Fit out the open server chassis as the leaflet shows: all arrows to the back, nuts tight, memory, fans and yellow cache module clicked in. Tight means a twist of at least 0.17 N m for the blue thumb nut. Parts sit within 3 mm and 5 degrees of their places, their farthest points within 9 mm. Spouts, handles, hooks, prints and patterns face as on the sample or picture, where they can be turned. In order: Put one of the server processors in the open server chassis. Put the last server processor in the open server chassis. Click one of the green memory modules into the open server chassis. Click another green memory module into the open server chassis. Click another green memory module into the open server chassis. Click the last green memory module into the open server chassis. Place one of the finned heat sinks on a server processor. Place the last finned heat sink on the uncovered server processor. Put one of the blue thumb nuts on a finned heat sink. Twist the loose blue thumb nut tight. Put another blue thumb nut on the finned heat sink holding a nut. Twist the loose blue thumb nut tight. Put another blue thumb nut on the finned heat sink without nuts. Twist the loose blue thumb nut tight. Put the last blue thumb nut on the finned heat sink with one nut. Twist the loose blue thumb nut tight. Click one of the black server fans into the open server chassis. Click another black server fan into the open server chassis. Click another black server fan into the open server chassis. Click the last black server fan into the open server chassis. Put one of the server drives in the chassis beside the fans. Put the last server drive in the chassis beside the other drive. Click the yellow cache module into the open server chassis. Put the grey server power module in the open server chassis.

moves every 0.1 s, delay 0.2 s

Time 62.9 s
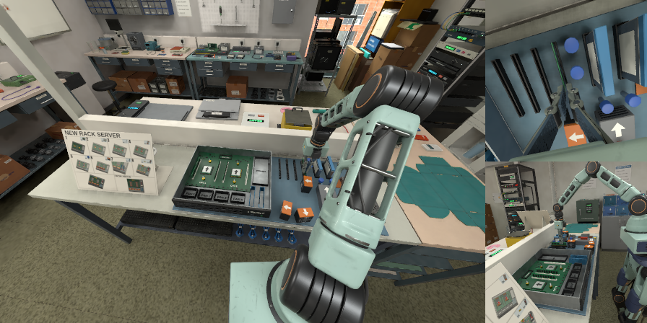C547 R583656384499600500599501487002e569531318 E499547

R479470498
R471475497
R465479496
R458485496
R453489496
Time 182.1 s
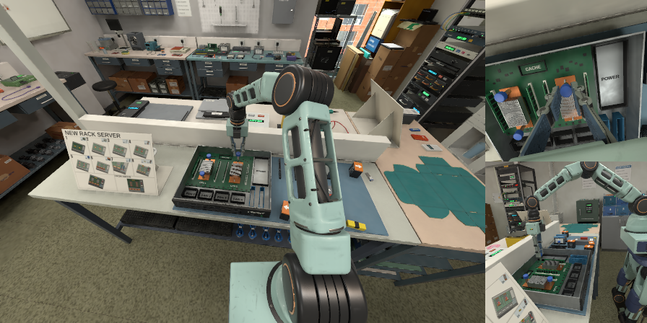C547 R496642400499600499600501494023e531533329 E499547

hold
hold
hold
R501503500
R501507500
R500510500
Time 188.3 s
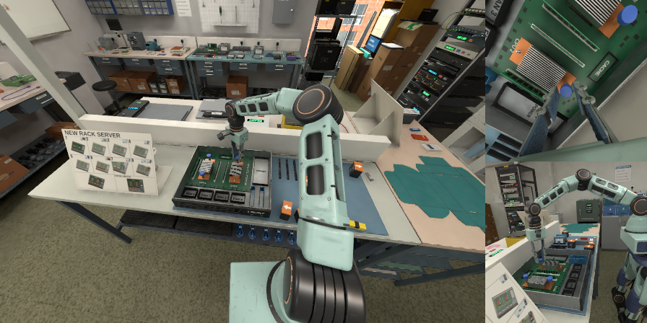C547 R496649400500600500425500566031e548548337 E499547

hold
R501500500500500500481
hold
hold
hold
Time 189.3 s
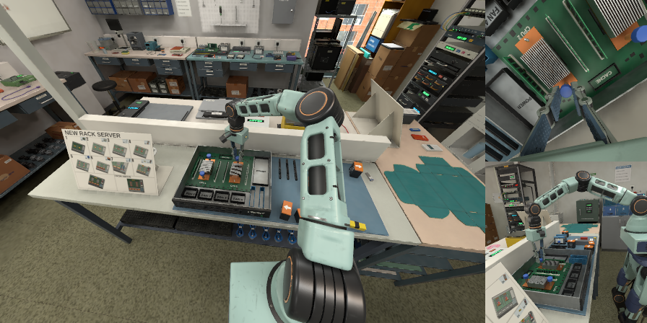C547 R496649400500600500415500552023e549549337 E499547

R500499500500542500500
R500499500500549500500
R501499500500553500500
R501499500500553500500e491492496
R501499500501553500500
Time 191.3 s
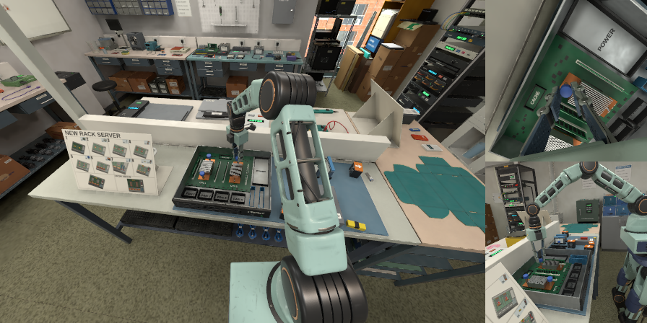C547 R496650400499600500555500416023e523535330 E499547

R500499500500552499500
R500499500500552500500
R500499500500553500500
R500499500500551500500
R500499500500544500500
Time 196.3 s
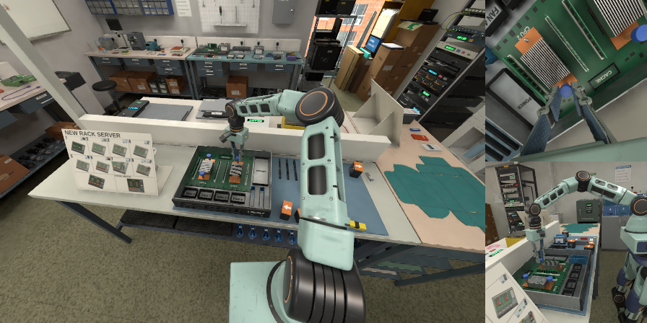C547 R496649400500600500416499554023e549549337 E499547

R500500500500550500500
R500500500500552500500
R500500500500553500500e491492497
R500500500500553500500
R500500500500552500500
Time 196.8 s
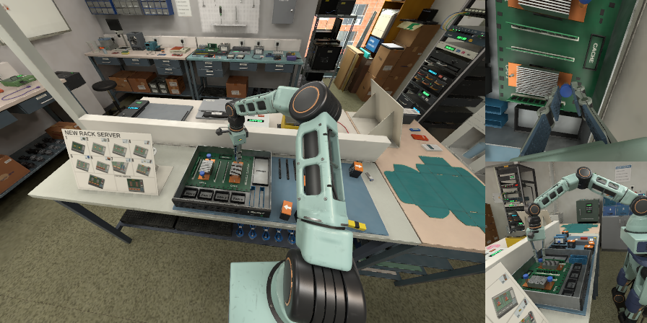C547 R496650400500600500478500598023e543545336 E499547

R500500500501553500500
R500500500501553500500
R500500500501553500500
R500500500501553500500e488494496
R500500500500552499500
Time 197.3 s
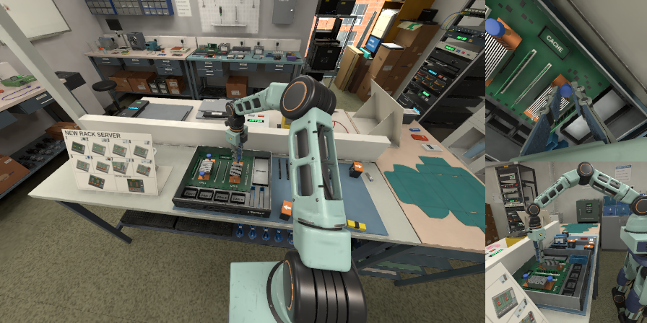C547 R496650400499600499570501571023e537540334 E499547

R500500500500552499500
R500500500500553499500
R500500500500553499500
R500500500500552499500
R500500500500553499500
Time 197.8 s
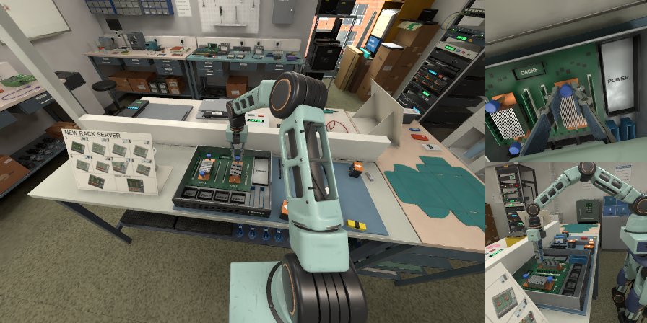C547 R496650400499600499598501480023e530537332 E499547

R500500500500552499500e487497496
R500500500500553499500
R500500500500553499500
R500500500500553499500
R500500500500552499500
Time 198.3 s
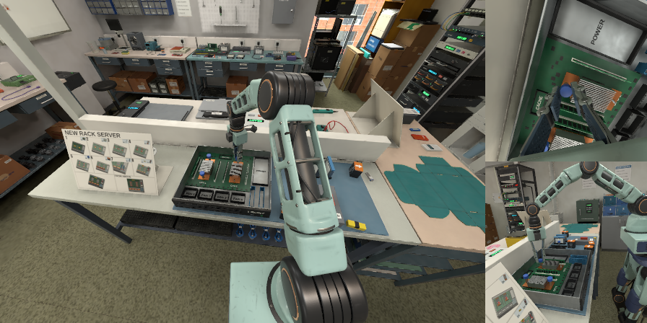C547 R496650400499600500538500407023e522535329 E499547

R500500500500552499500
R500500500500553500500
R500499500500552500500e488501497
R500499500500543500500
R500499500500534500500
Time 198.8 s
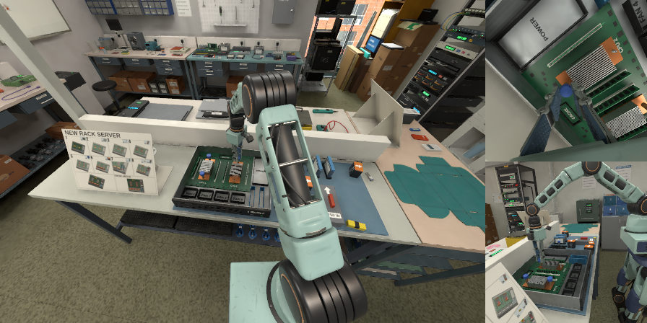C547 R496650400499600500442499418023e513534327 E499547

R500499500500519500500
hold
hold
R500499500500484500510
R500499500500468500508
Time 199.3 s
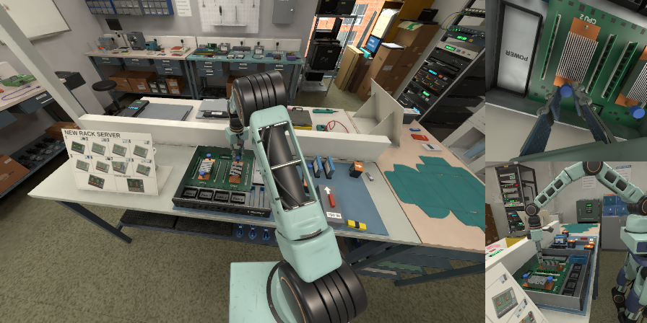C547 R496650400499600500410499457023e510535326 E499547

R500500500500457500500
R501501500500451500500
R500500500499448500500
R500500500499447500500e517501505
R500500500500447500500
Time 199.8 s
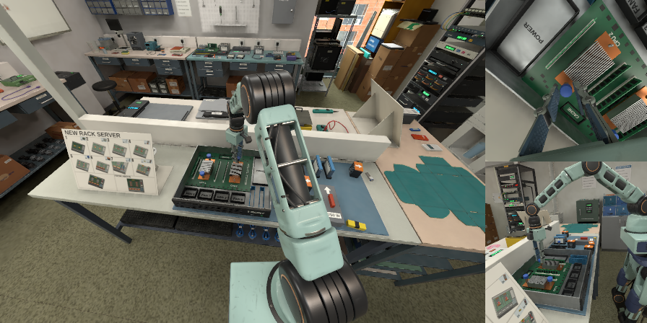C547 R496650400499600500450500414031e514534327 E499547

R501500500500448500500
R500500499500447500500
R500501499500447500500
R500501500500447500500e517504505
R500500500499447500500
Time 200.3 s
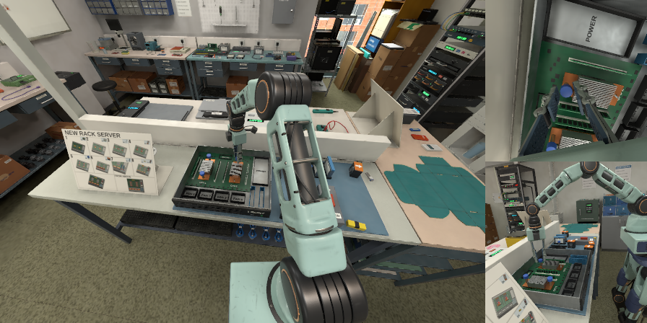C547 R496650400500600500545500411031e522535329 E499547

R500500500499447500500
R499500500500447500500
R500500500500447500500
R501500500500448500500
R500500500500448500500e517507505
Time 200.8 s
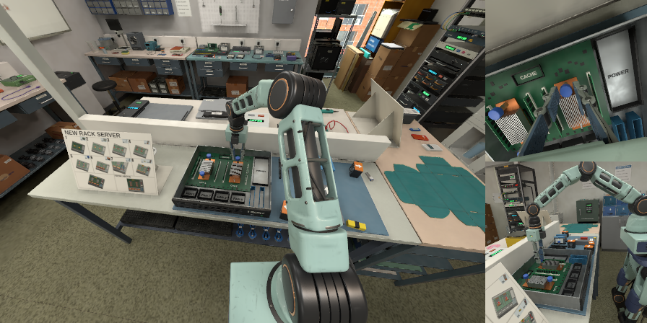C547 R496650400500600500599500489031e530537332 E499547

R499500500499447500500
R500500500499447500500
R500501500500448500500
R501500500500448500500
R500500500500447500500
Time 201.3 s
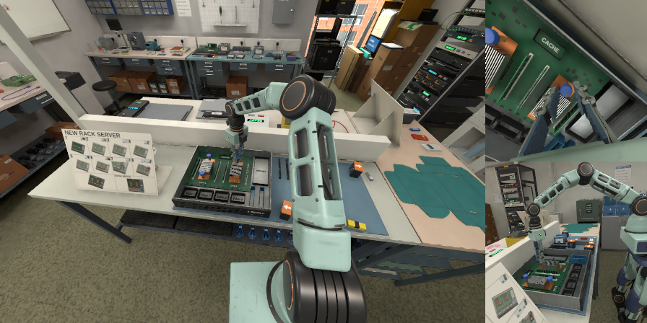C547 R496650400500600500563501578031e538541334 E499547

R500500500500448500500
R500501499499448500500e514511505
R500500500499447500500
R500500501500449500500
R499500500500457500500
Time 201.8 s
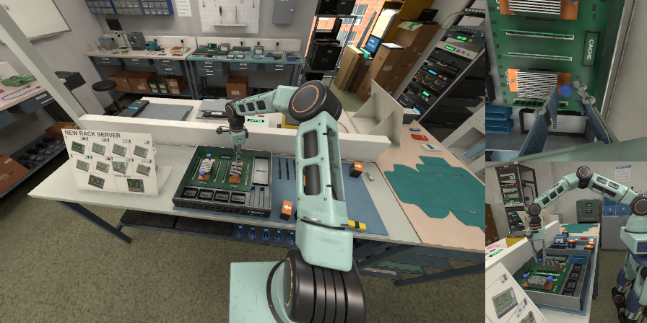C547 R496650400500600500470500595031e545545336 E499547

R500501499500466500500
R500500500500481500500
R500500500500493500500
hold
R500500500500501500481
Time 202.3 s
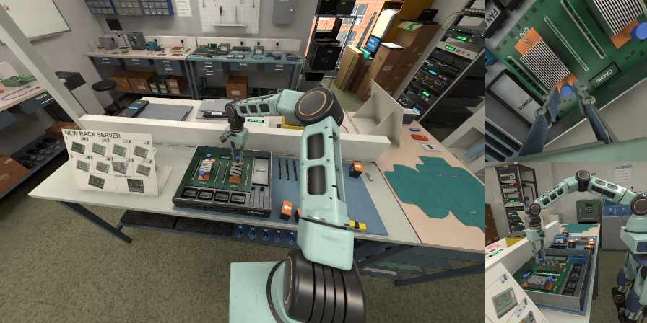C547 R496650400500600500415500553031e548549337 E499547

hold
R500500500
hold
hold
hold
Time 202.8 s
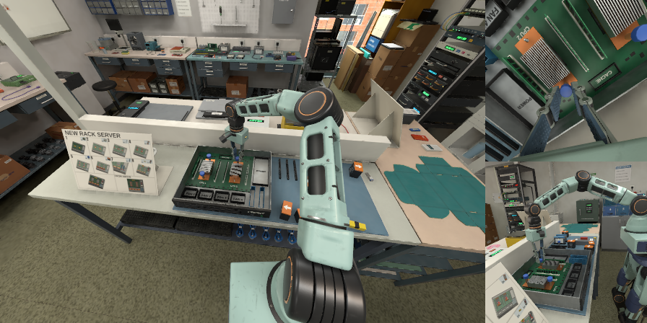C547 R496650400500600500415500553024e548549337 E499547

R500500500500502500500
R500500500500515500500e500500499
R500500500500530500500
R500500500500543500500
R500500500500549500500
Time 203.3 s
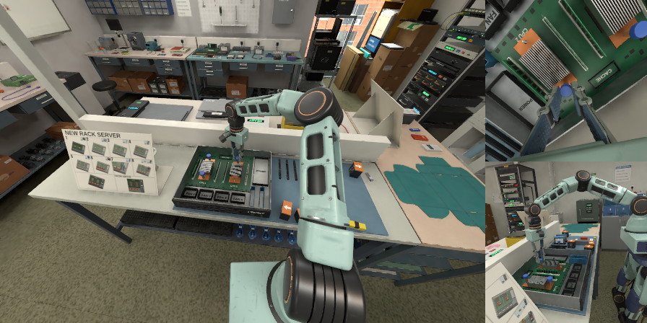C547 R496650400500600500420500560023e548549337 E499547

R500500500501552500500
R500500500501553500500
R500500500501553500500e491492497
R500500500501553500500
R500500500501553500500
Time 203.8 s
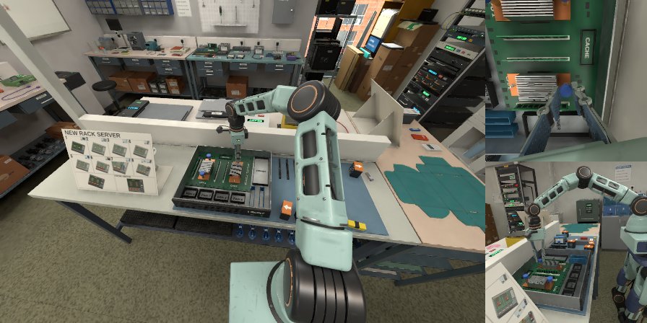C547 R496650400500600500498500600023e542544335 E499547

R500500500501553500500
R500500500501552499500
R500500500501553499500
R500500500501553499500
R500500500500552499500
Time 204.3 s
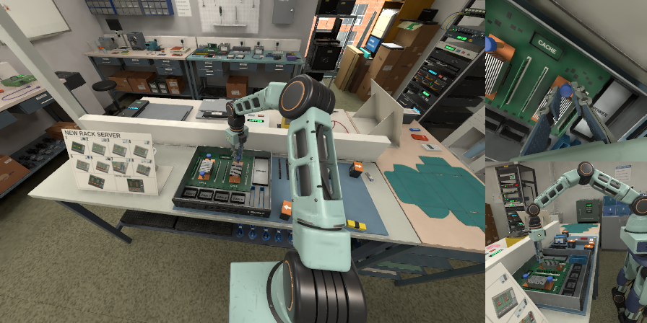C547 R496650400499600499582501557023e536540334 E499547

R500500500500552499500e487495496
R500500500500552499500
R500500500500553499500
R500500500500554499500
R500500500500553499500
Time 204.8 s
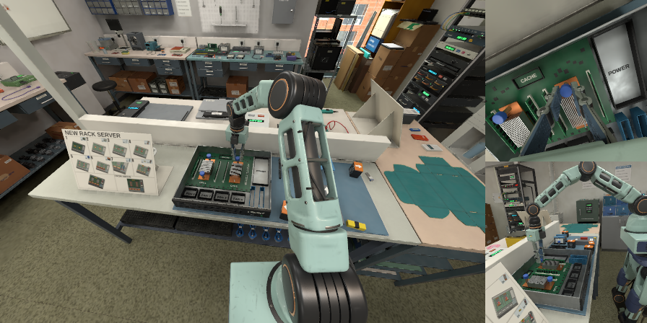C547 R496650400499600500593501462023e529537331 E499547

R500500500500552499500
R500500500500552499500e487499497
R500500500500553499500
R500500500500553500500
R500500500500553500500
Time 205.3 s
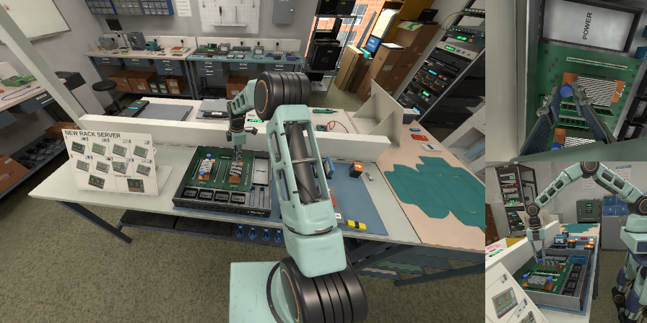C547 R496650400499600500519500402023e521535329 E499547

R500500500500553500500
R500500500500552500500
R500499500500545500500
R500499500500534500500
R500499500500519500500
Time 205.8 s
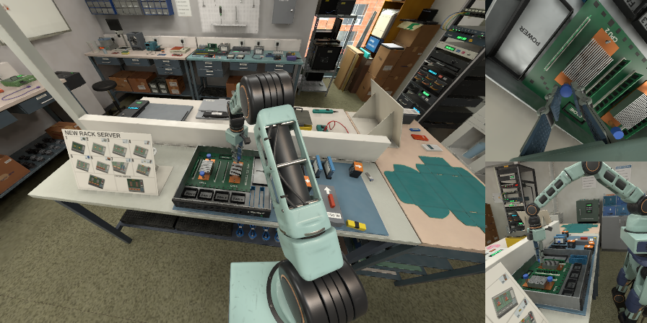C547 R496651400499600500428500430023e512535327 E499547

hold
hold
R500499500500485500510
R500500500499468500508
R500500500499457500500e516500505
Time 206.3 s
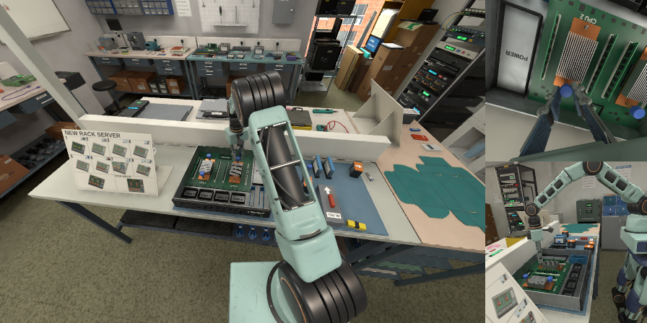C547 R496651400500600500410500457023e509535326 E499547

R501501500500450500500
R501500500500448500500
R500500499500447500500
R499500500500447500500
R500500500499447500500
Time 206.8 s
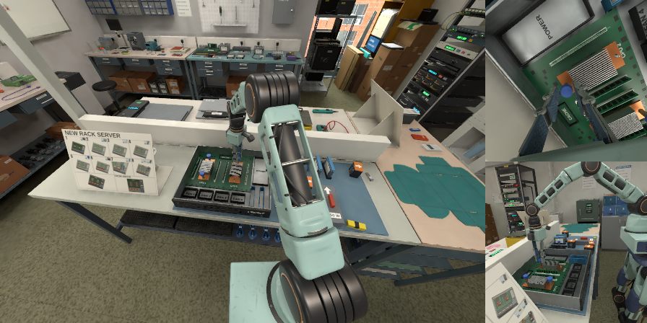C547 R496651400500600500468500405031e516535328 E499547

R500500500499448500500
R500501500500447500500e518503505
R500500500500448500500
R501500500499448500500
R500500500499447500500
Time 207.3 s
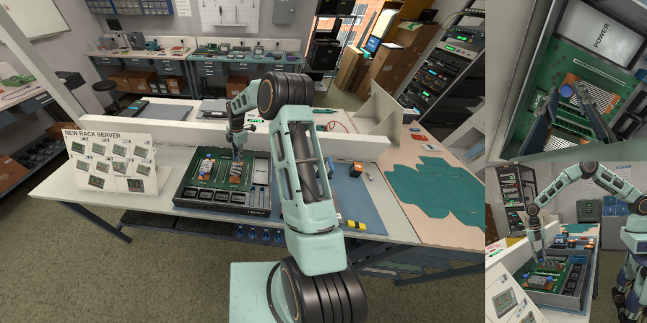C547 R496650400500600500562500422031e524536330 E499547

R500500500500447500500
R500500499500447500500
R500500499500447500500
R500500500499448500500e517508505
R500500501499448500500
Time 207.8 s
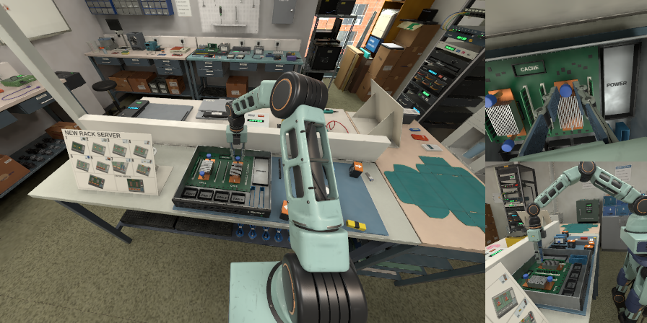C547 R496650400500600500600500509031e532538332 E499547

R500501501500448500500
R499500500500447500500
R500500499499448500500
R501500500499447500500
R501500500500447500500e515510504
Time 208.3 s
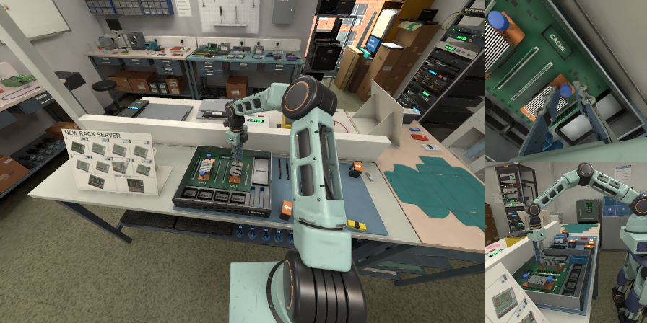C547 R496650400500600500547500588031e539542334 E499547

R500500500500447500500
R500500500500447500500
R500501500499448500500
R499501500500456500500
R500501500500467500500
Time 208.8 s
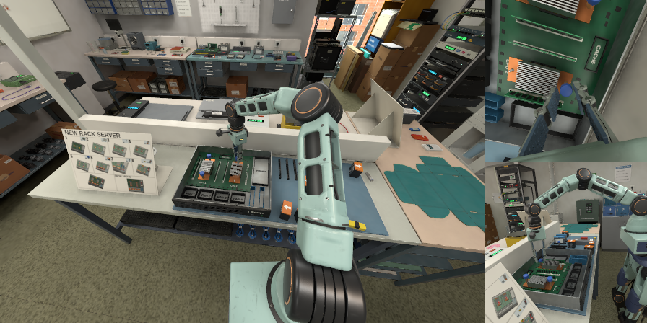C547 R496650400500600500452500588031e546546336 E499547

R500500500500481500500
hold
hold
R500500500500501500481
hold
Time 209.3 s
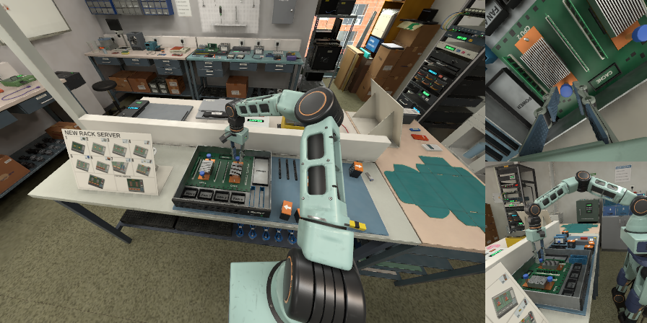C547 R496650400500600500415500552031e548549337 E499547

hold
hold
hold
hold
R500499499500502500500
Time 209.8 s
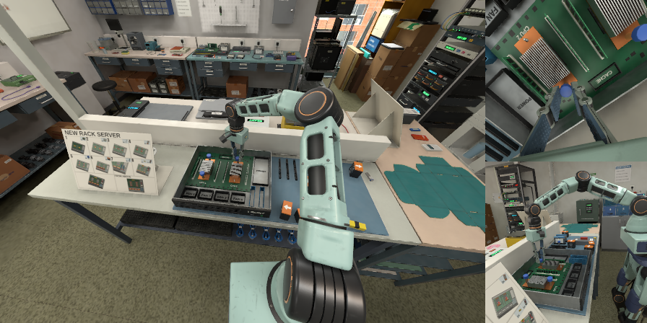C547 R496650400500600500415500553023e548549337 E499547

R500499499500515500500e500499500
R500499499500530500500
R500499499500542500500
R500499499500550500500
R500499500500553500500
